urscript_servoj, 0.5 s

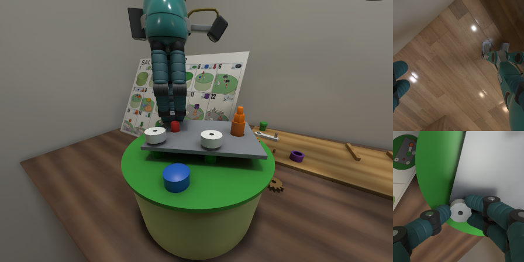R joints 93 44 -65 104 94 -96 -91, 418 -58 156, -1 1 -100, -99 15 1, 15, tips 0 -16 145, 12 15 146, -12 16 146. L joints 90 128 -56 127 -56 101 -63, 233 419 302, 1 0 -100, -1 -100 0, 112, tips 0 65 146, 12 -64 147, -12 -64 147. Torso joints 478. Base. Head -18 24. Camera 196 -29 216, 87 -28 -41, -31 -95 0
servoj([1.6280, 0.7734, -1.1345, 1.8213, 1.6423, -1.6744, -1.5955]) # right
rq_move(225) # right
set_thumb([0.000, -0.016, 0.145]) # right
set_index([0.012, 0.015, 0.146]) # right
set_middle([-0.012, 0.016, 0.146]) # right
servoj([1.5733, 2.2260, -0.9700, 2.2103, -0.9750, 1.7602, -1.1045]) # left
rq_move(28) # left
set_thumb([0.000, 0.065, 0.146]) # left
set_index([0.012, -0.064, 0.147]) # left
set_middle([-0.012, -0.064, 0.147]) # left
set_torso([0.478])
set_base([0.000, 0.000, 0.0000])
set_head([-0.3158, 0.4208])

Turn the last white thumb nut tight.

servoj([1.6515, 0.7857, -1.1622, 1.8262, 1.6608, -1.6525, -0.4154]) # right
rq_move(255) # right
set_thumb([0.000, -0.004, 0.141]) # right
set_index([0.012, 0.008, 0.144]) # right
set_middle([-0.012, 0.006, 0.143]) # right
servoj([1.5751, 2.2280, -0.9686, 2.2098, -0.9738, 1.7613, -1.1057]) # left
set_thumb([0.000, 0.066, 0.146]) # left
set_middle([-0.012, -0.065, 0.147]) # left
set_base([0.000, 0.000, -0.0002])
